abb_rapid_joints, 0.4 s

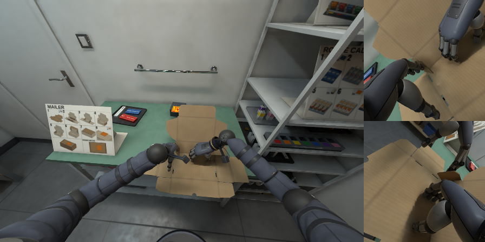R joints 39 26 -48 85 74 -72 -54, 502 -64 817, 1 1 -100, 0 100 1, 63, tips 15 7 125, 21 85 126, 4 85 125, -13 86 122, -28 88 109. L joints 27 28 -50 119 14 -86 47, 471 85 867, 0 0 -100, -99 17 0, 96, tips 15 12 123, 21 -104 124, 4 -106 125, -13 -107 121, -28 -104 102. Torso joints 723. Base. Head 5 42. Camera 130 7 1442, 74 6 -66, 9 -100 0
T_ROB_R: MoveAbsJ [38.6,25.8,-48.3,84.9,73.5,-72.1,-54.0], vmax, fine, tool0;
T_ROB_R: g_MoveTo 63.0;
T_ROB_R: Set_thumb [15.1,6.9,124.6];
T_ROB_R: Set_index [20.8,85.1,125.8];
T_ROB_R: Set_middle [4.1,84.6,125.2];
T_ROB_R: Set_ring [-12.5,86.3,122.0];
T_ROB_R: Set_little [-27.6,88.4,109.1];
T_ROB_L: MoveAbsJ [27.5,28.4,-49.9,118.9,13.9,-86.4,47.3], vmax, fine, tool0;
T_ROB_L: g_MoveTo 96.0;
T_ROB_L: Set_thumb [15.3,11.8,123.0];
T_ROB_L: Set_index [21.2,-104.5,124.4];
T_ROB_L: Set_middle [4.0,-106.2,125.3];
T_ROB_L: Set_ring [-12.8,-107.3,121.3];
T_ROB_L: Set_little [-28.2,-104.1,101.9];
Set_torso [722.8];
Set_base [0.0,0.0,0.0];
Set_head [4.9,41.8];

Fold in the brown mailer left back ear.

T_ROB_R: MoveAbsJ [38.0,25.4,-48.7,83.3,73.3,-71.4,-55.0], vmax, fine, tool0;
T_ROB_R: g_MoveTo 48.1;
T_ROB_R: Set_thumb [15.1,14.8,124.6];
T_ROB_R: Set_index [20.8,83.1,125.8];
T_ROB_R: Set_middle [4.0,83.0,125.5];
T_ROB_R: Set_ring [-12.5,86.5,122.0];
T_ROB_R: Set_little [-27.6,88.1,108.8];
T_ROB_L: MoveAbsJ [30.7,21.6,-51.9,108.4,12.0,-83.2,46.2], vmax, fine, tool0;
T_ROB_L: Set_thumb [16.1,12.1,122.9];
T_ROB_L: Set_index [21.0,-102.9,124.4];
T_ROB_L: Set_middle [4.0,-106.0,125.3];
T_ROB_L: Set_ring [-12.9,-107.2,121.3];
T_ROB_L: Set_little [-28.2,-104.7,102.2];
Set_base [0.1,0.0,0.0];
